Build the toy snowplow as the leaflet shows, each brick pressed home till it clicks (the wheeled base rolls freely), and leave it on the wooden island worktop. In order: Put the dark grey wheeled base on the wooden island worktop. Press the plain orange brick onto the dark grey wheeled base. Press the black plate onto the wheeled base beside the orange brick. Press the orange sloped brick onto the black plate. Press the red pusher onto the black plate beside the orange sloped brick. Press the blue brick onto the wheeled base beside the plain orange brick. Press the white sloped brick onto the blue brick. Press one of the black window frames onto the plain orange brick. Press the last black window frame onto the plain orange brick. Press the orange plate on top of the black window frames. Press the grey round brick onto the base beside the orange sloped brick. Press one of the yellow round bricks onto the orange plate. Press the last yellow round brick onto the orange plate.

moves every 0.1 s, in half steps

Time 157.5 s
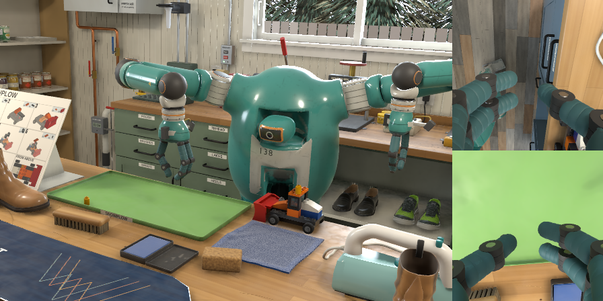C516 R465607573502600498587497451020t500481645i512518646m488518647e429550638 L614595568500600500450500413018t500518646i512482647m488484647e673538616

R376512521501478502500
R375514519501478502500e471498556
R375514519501478502500
R376514521501478502500
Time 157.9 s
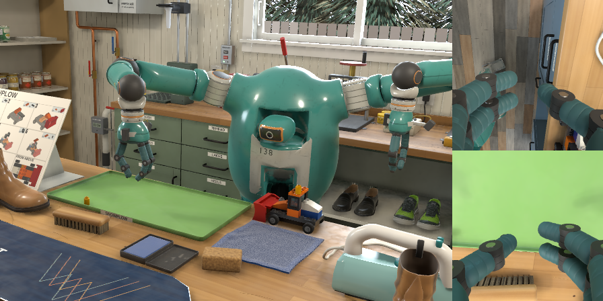C516 R438610578502600500594498466020t500481645i512518646m488518647e422550651 L615595568500600500450500413018t500518646i512482647m488484647e673538617

R375514522501472502500
R378514520499468503500
R391514519499476503500
R411516516501488502500
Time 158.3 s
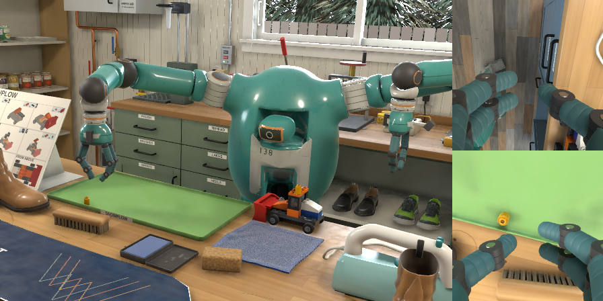C516 R412613583501600500599499483020t500481645i512518646m488518647e419552657 L614595568500600500450500413018t500518646i512482647m488484647e673538616

R440514510
R465512505
R485508502
Re501492502
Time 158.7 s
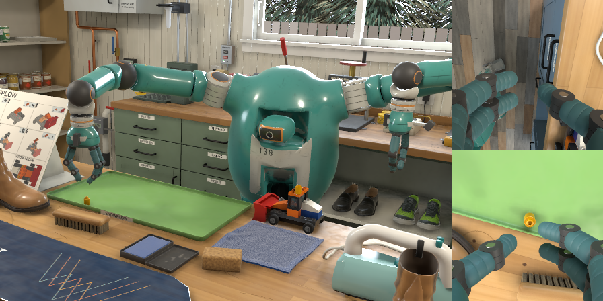C516 R405616584501600500599499484020t500481645i512518646m488518647e419554658 L614595568500600500450500413018t500518646i512482647m488484647e673538616

hold
hold
R500508500
R500520500
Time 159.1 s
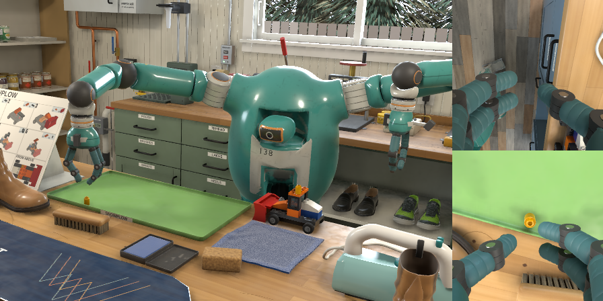C516 R405617584500600500599500484020t500481645i512518646m488518647e419553658 L615595568500600500450500413018t500518646i512482647m488484647e673538616

R501538497
R501550497
R502548499
R500538500
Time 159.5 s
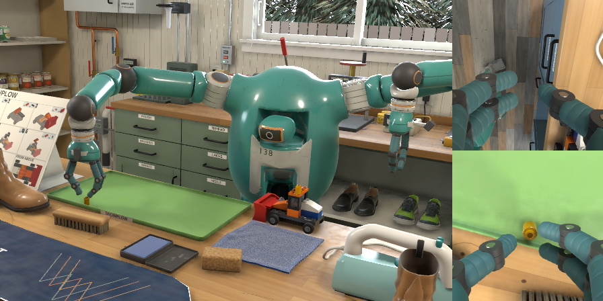C516 R405627584500600501599500484020t500481645i512518646m488518647e418556656 L614595568500600500450500413018t500518646i512482647m488484647e673538616

R500528500
R500520500
hold
hold
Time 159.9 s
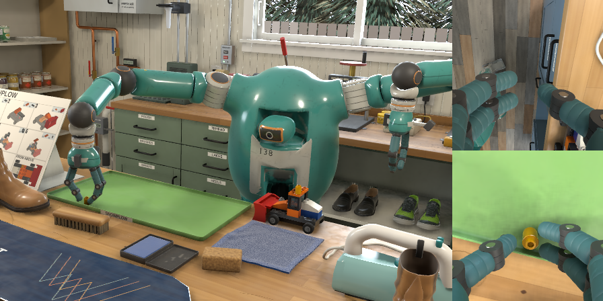C516 R405630584500600500599500484020t500481645i512518646m488518647e418558656 L614595568500600500450500413018t500518646i512482647m488484647e673538616

Rt500504500i500496500m500495500
R500500500t500505500
Ri500496500m500494500
Rt500505500i500495500m500494500
Rt500505500i500495500m500494500
